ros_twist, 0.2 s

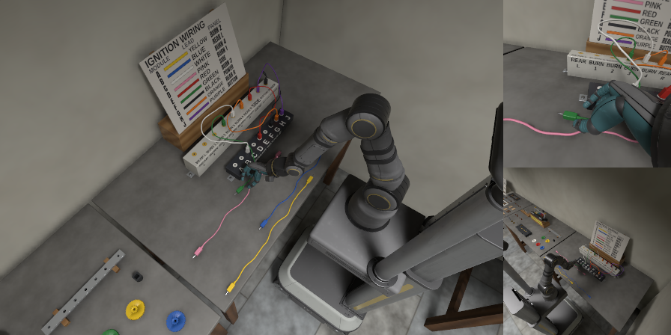R 462 137 902, 17 57 -81, 96 -29 -1, 16, tips 13 20 104, 13 59 105, 5 37 62. Base. Camera 136 560 1873, 31 -43 -85, -81 -59 1

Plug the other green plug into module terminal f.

twist: {linear: {x: 0.012, y: 0.054, z: -0.067}, angular: {x: -0.06, y: 0.02, z: -0.03}}
gripper: {position: 0.016}
thumb: {thumb_x: 0.000, thumb_y: 0.000, thumb_z: 0.000}
index: {index_x: 0.000, index_y: 0.000, index_z: 0.000}
middle: {middle_x: 0.000, middle_y: 0.000, middle_z: 0.000}
cmd_vel: {linear: {x: 0.000, y: 0.000}, angular: {z: 0.00}}
